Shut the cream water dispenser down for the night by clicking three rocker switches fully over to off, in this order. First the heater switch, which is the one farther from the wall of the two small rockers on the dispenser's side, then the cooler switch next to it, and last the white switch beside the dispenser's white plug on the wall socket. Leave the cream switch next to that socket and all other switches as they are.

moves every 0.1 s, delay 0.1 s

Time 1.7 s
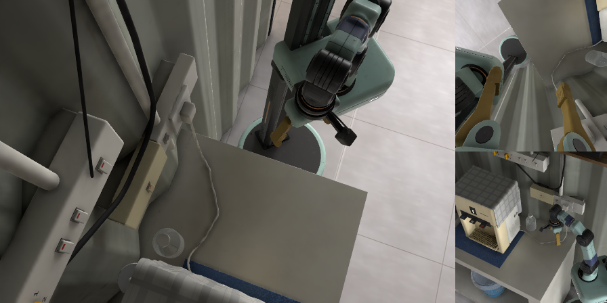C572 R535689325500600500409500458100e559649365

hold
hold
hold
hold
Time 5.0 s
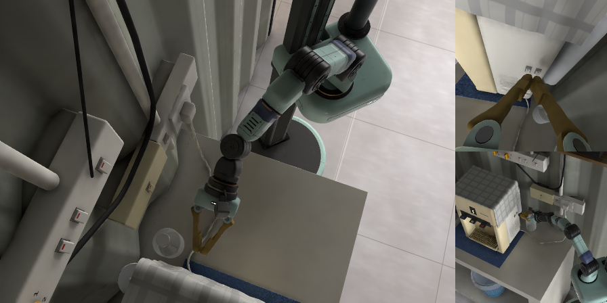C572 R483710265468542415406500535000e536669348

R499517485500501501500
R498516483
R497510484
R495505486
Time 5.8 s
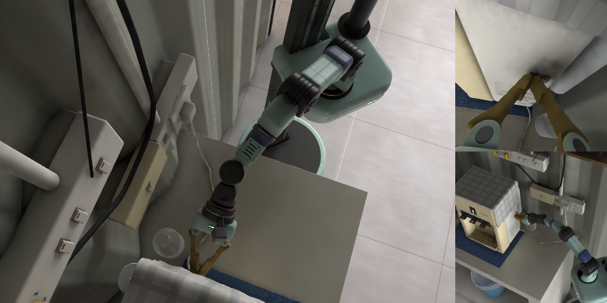C572 R481718254467542415407499536000e533681340

R499500507
R498500514
R491500515
R485500510
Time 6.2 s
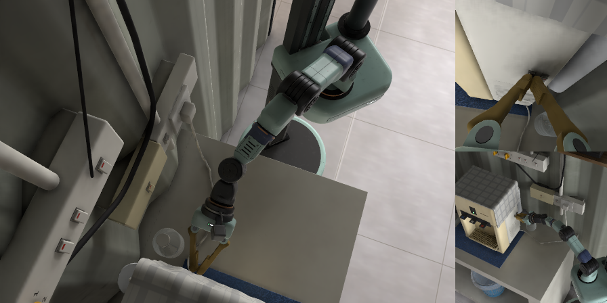C572 R480718257467542415407499536000e532678343

R487501502
R492500495
R496500491
R497500491
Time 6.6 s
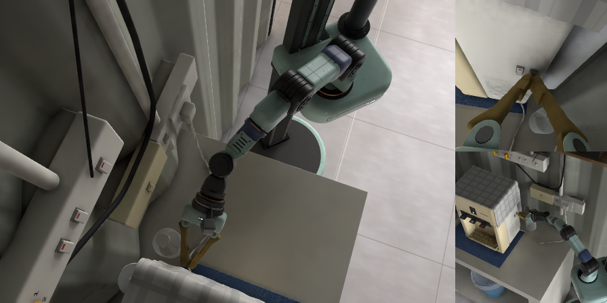C572 R475718257468542415407499536000e530682342

hold
hold
R503499506
R505497516500501499500
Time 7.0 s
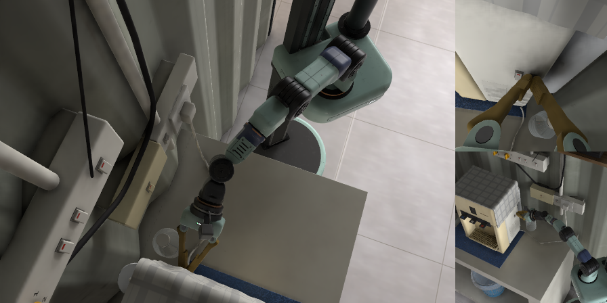C572 R475718256468542415407499536000e530683342

R502489521502503497500
R497482520504506495500
R495479519505509494500
R495479518504511494500
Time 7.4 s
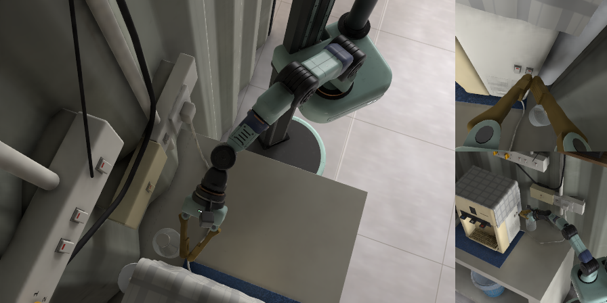C572 R475712264465547419409503541000e533673346

R497480519504511494500
R498480519504512495500
R498480520504513496500
R499480520504514497500
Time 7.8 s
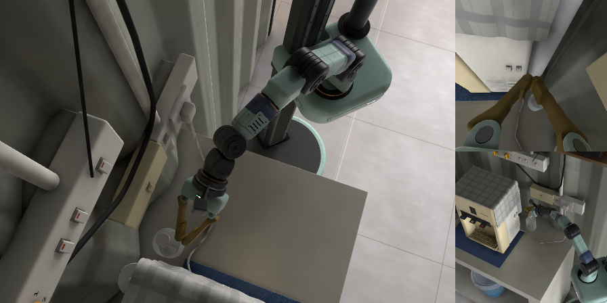C572 R474704272456554429418507556000e537667349

R501481520504515497500
R503481521503517498500
R504482522503518499500
R505482522503519500500
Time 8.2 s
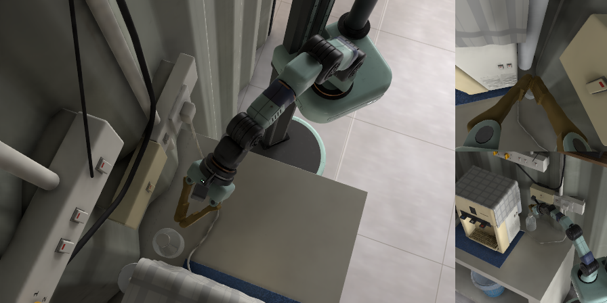C572 R474695281443559443433506574000e543661352

R506483522502520501500
R507485522502520502500
R509487522502520503500
R510489522501519504500
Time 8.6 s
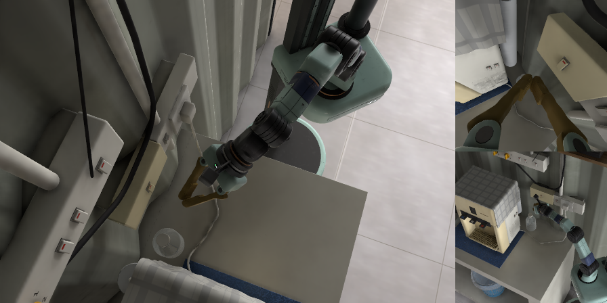C572 R477688290428559463456503590000e550658353

R511490521501519504500
R511491521501519505500
R512492521500519506500
R512494521500518507500
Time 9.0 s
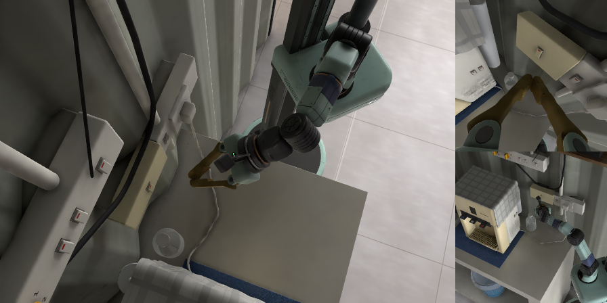C572 R481684300417554485482500598000e554656354

R511496518500515506500
R508497514500512504500
R504499508500507502500
hold
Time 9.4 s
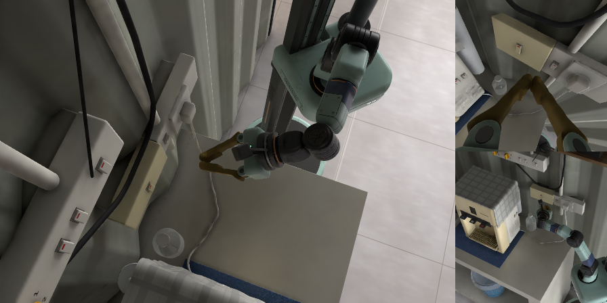C572 R485682307412547502502500600000e556656353

R500501500
hold
R499501501500501500500
R493505507500505501500
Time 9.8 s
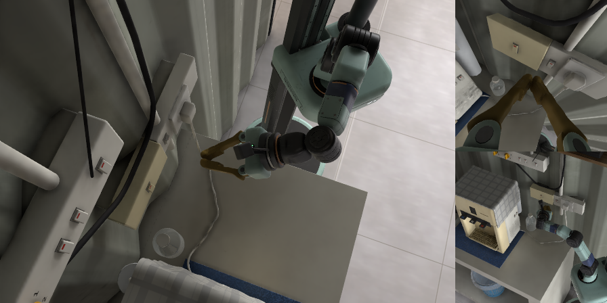C572 R485682307412547503503500600000e556656353

R486509514501509501500
R480510519501512502500
R477509520501515502500
R476507518500516502500
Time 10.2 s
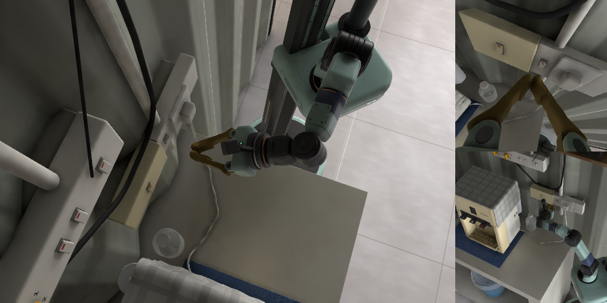C572 R478686314412544519520499598000e552659349

R477505514500514503500
R480503510501509502500
R484501507
R486500506
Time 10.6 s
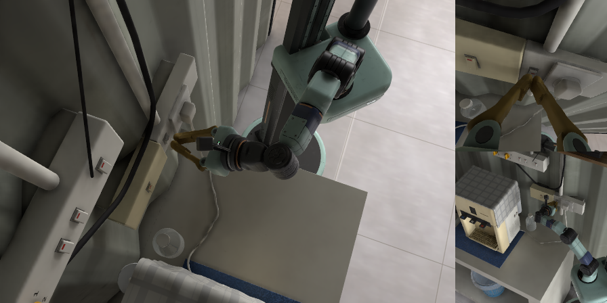C572 R469688319415542531534499594000e546666344

R488499505
R491500503
R493500502
R503500498
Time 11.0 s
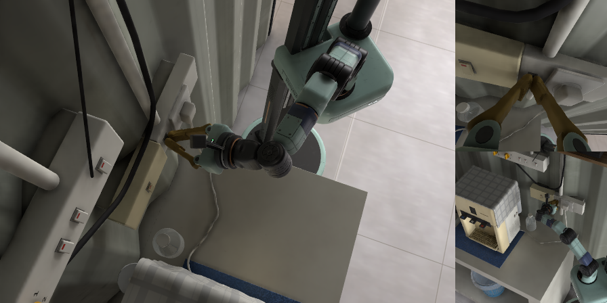C572 R468687319415542531534499594000e544666344

R516499494
R530496489
R540492485500500500540
R542491485500500500540
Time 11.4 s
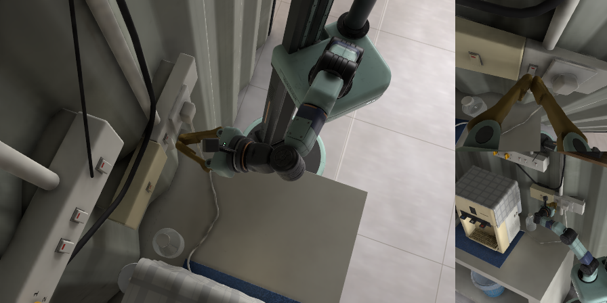C572 R478686316415542531534499594000e550664343

R538491486500500500540
R529492489500500500540
R521494492500500499540
R512497496500500499540
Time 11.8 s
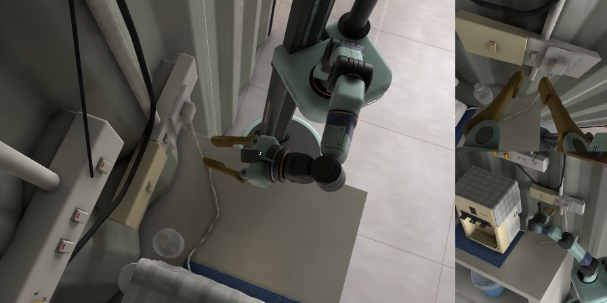C572 R491682311415542531533499594045e556664341

R505499499500500500540
R500500500500501500540
R499500500
hold
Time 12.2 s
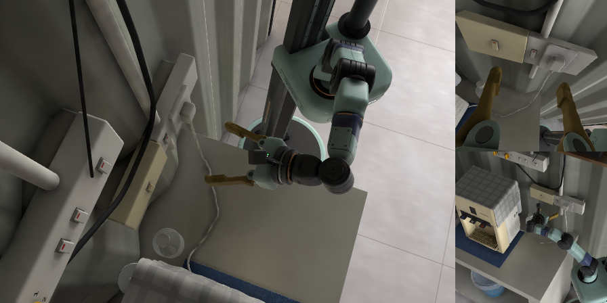C572 R492682310415542531534499594100e556665341

hold
hold
hold
R500500500
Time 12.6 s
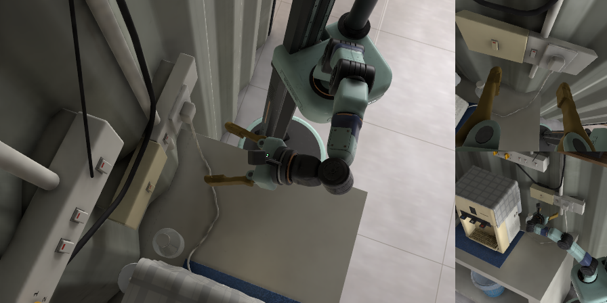C572 R492682310415542531534499594100e556665341

hold
hold
hold
hold
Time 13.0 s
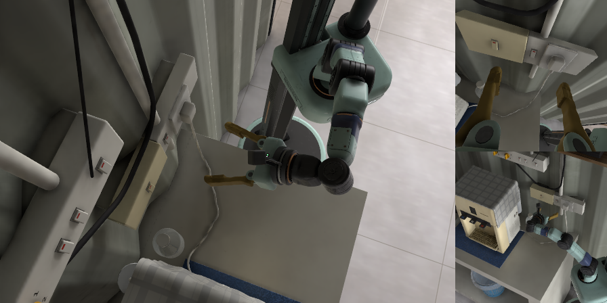C572 R492682310415542531534499594100e556665341

done
